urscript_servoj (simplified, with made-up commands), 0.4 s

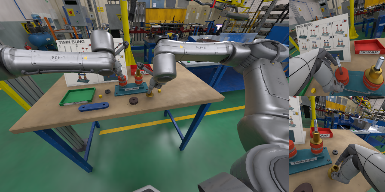R joints 89 71 -67 126 -115 94 -54, 554 -200 55, 27 26 -93, 70 -72 0, 10, tips 15 30 134, 17 63 135, 7 49 68, -11 47 60. L joints 102 41 -80 110 63 -80 123, 675 -48 113, 14 -34 -93, -93 -37 0, 42, tips 12 -10 134, 16 -89 135, 7 -47 73, -11 -44 65. Torso joints 511. Base. Camera 138 -28 371, 74 -24 -63, -30 -95 0
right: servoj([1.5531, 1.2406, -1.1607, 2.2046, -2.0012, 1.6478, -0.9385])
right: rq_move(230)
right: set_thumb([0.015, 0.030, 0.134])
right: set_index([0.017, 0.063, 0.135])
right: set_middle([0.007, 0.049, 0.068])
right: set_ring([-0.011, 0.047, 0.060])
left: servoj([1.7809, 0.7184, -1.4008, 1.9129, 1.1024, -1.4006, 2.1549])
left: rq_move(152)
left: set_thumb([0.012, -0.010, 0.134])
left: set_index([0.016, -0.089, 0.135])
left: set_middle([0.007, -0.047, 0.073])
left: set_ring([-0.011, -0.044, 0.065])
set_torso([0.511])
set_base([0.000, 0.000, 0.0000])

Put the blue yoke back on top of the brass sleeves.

right: servoj([1.6333, 1.2037, -1.1258, 2.1058, -1.9282, 1.6913, -1.0072])
right: rq_move(255)
right: set_thumb([0.017, 0.050, 0.128])
right: set_index([0.020, 0.045, 0.128])
left: servoj([1.7702, 0.8776, -1.4188, 2.0949, 1.1367, -1.3747, 1.9769])
left: rq_move(154)
left: set_thumb([0.012, -0.011, 0.134])
left: set_index([0.016, -0.090, 0.135])
left: set_middle([0.007, -0.047, 0.080])
left: set_ring([-0.011, -0.044, 0.071])
set_base([0.000, 0.000, -0.0003])
